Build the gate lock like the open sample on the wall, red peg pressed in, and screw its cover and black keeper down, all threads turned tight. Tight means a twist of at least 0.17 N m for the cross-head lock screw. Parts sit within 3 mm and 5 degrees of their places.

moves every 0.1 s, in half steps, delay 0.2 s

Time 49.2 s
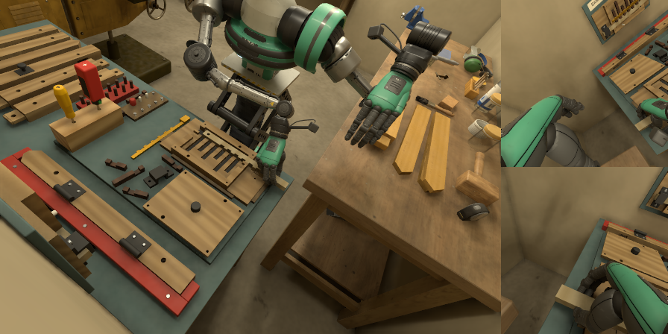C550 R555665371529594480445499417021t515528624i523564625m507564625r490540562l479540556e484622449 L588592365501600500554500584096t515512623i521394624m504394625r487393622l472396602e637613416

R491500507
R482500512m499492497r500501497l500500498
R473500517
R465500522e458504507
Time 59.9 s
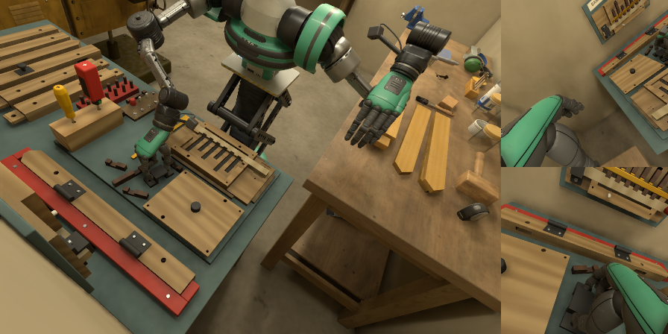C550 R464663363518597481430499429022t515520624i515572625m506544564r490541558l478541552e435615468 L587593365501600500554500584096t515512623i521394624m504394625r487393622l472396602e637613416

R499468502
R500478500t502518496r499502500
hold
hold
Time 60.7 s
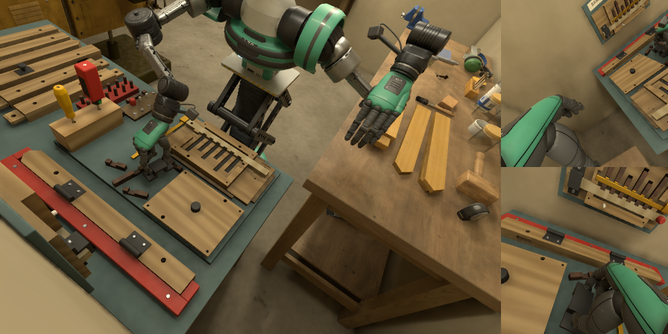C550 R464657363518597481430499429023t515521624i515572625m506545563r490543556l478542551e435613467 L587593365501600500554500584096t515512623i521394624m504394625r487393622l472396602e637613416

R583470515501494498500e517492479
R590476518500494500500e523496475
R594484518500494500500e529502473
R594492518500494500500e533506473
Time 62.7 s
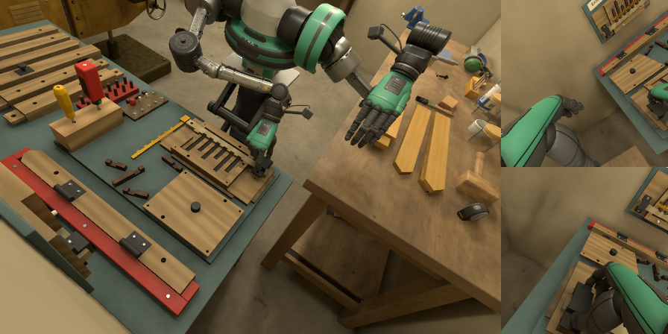C550 R544656378520597486444500417023t516520624i515572625m506545563r490543556l478542551e473614446 L588593365501600500554500584096t515512623i521394624m504394625r487393622l472396602e637613416

R499506502499496502500
R500512504499494502500
R500516504
R499516502
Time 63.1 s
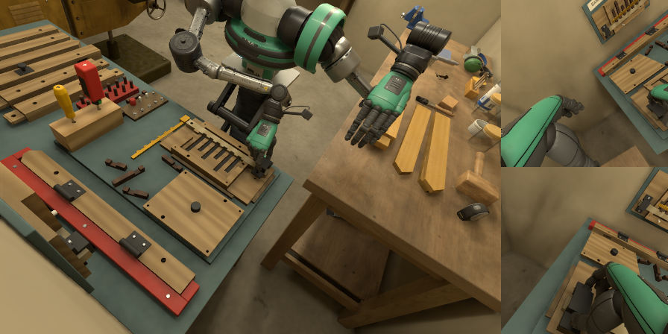C550 R544658378519597486445499416023t516520624i515572625m506545563r490543556l478542551e472615446 L588593365501600500554500584096t515512623i521394624m504394625r487393622l472396602e637613416

R499512502
R499508502
hold
R498500499
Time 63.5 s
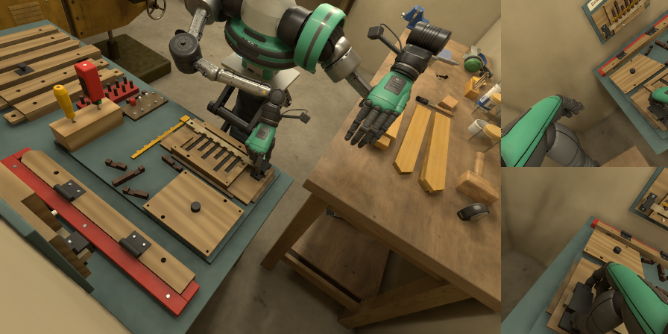C550 R544661379519597486446499416023t516520624i515572625m506545563r490543556l478542551e472616447 L588593365501600500554500584096t515512623i521394624m504394625r487393622l472396602e637613416

hold
hold
R500500500499498502500
R500504500500496504500
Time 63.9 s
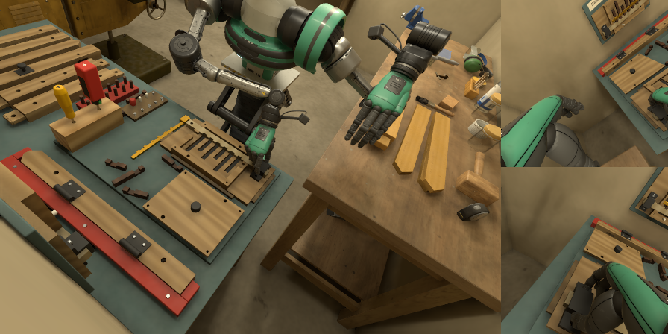C550 R544662378519597486446499416023t516520624i515572625m506545563r490543556l478542551e472616447 L588593365501600500554500584096t515512623i521394624m504394625r487393622l472396602e637613416

R500504500
R500502500e505510504
hold
R500500500
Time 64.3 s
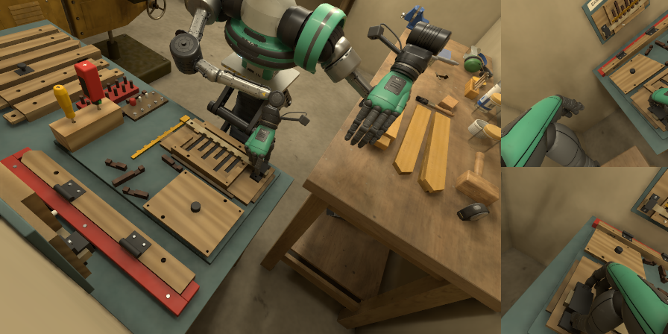C550 R544663378518598487447498415023t516520624i515572625m506545563r490543556l478542551e473617447 L588592365501600500554500584096t515512623i521394624m504394625r487393622l472396602e637613416

hold
hold
R500500500t500514497i501487497
Rt500505499i500496499
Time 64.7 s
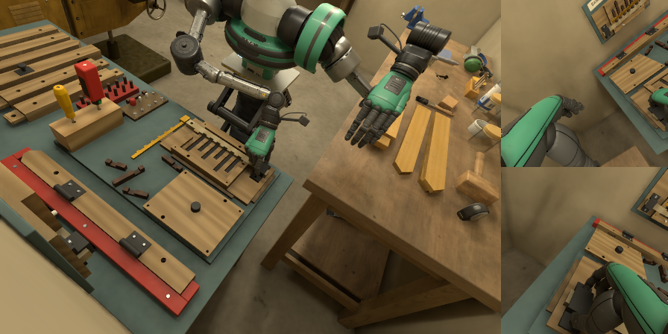C550 R544663378518598487447498415023t517520624i515572625m506545563r490543556l478542551e473618448 L588593365501600500554500584096t515512623i521394624m504394625r487393622l472396602e637613416

Rt500499500i500501500
Rt500499500
Rt500498500i500502500
Rt500498500i500502500
Rt500496500i500504500
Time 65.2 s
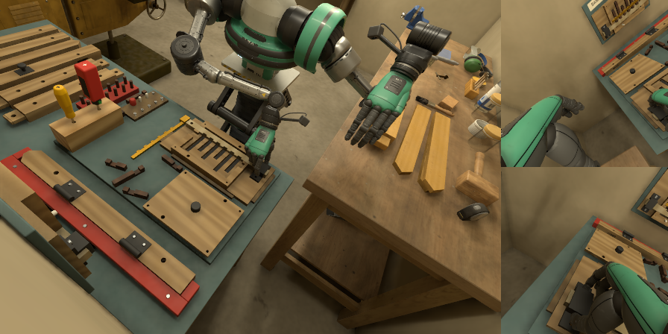C550 R544663378518597487447498415027t516518624i515574625m506545563r490543556l478542551e473618448 L588593365501600500554500584096t515512623i521394624m504394625r487393622l472396602e637613416

Rt500497500m500500501r500499501l500500501
Rm500499505r500498504l500499504
Rt499500500i500501500m500498507l501497504
Ri500501500m500499507r500499506l500499504
Rm500500506l500500502
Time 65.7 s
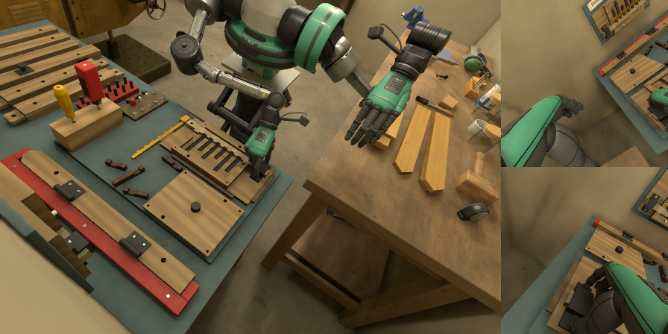C550 R544663378518598487447498415031t516515624i515578625m506544566r490541558l478541553e473618448 L588593365501600500554500584096t515512623i521394624m504394625r487393622l472396602e637613416

R499496502r500499504l501500502
R499488502r500499503l501500502
R500476500r500500502
R500466500m500500501r500500502l500500502
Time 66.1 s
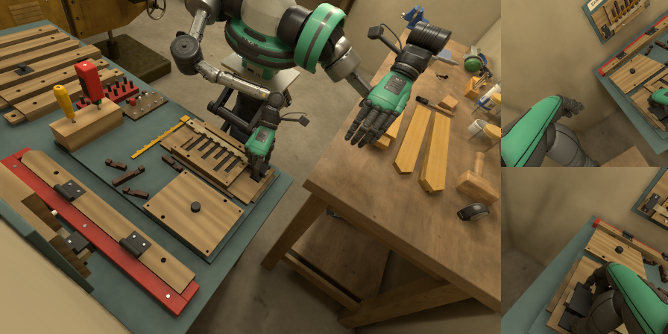C550 R543663378518597487447498415031t515515624i515578625m506543573r490540564l478539557e473617447 L588593365501600500554500584096t515512623i521394624m504394625r487393622l472396602e637613416

R502464501
R500476500
Rl501500501
hold
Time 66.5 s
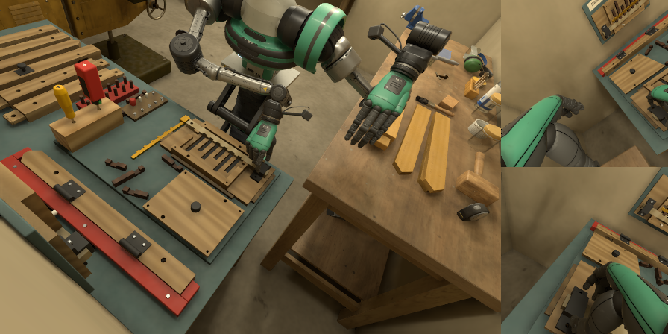C550 R544656378518597487447498415031t515515624i515578625m506543574r490540566l478539559e473615447 L588592365501600500554500584096t515512623i521394624m504394625r487393622l472396602e637613416

hold
R480498496501492503500t500506500i500495500
R458496491502484505500t500511500i500489500
R434496488506476507500t499512500i500489500
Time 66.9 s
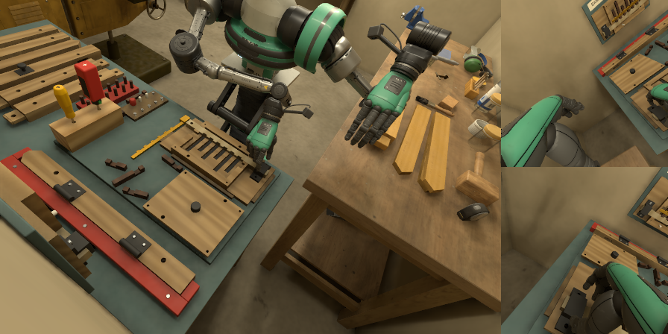C550 R542656378517598487449498414029t515516624i515577625m506543574r490540566l479539559e471615447 L588593365501600500554500584096t515512623i521394624m504394625r487393622l472396602e637613416

R420498484507468509500t501512498i502488498m500500499r500500499l500500499e426480517
R413496481504466510500t500499500i500499500m500501500l500499500e424476521
R413496481504466512500t500499500i499500500e431478525
R414498482504466512500t501518495i502482494m500500499r500501498l500500499e437480528
